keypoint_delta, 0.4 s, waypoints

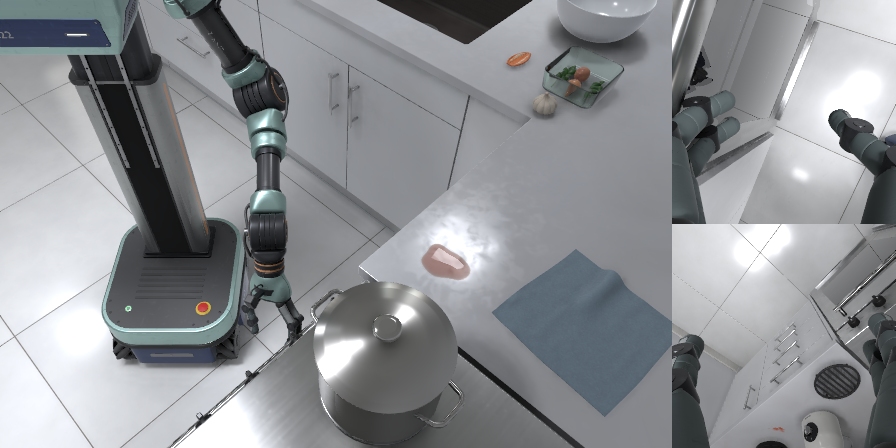R -531 498 407, 0 100 0, 100 0 0, 126, tips 0 -75 146, 12 74 147, -12 74 147. L -135 1051 551, -1 88 -47, -89 21 41, 73, tips 0 45 145, 12 -46 147, -12 -44 147. Camera 1780, 0 78 63, 100 0 0

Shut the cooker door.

R500500500 L500498500504499497496500501t500500500i500503500m500500500
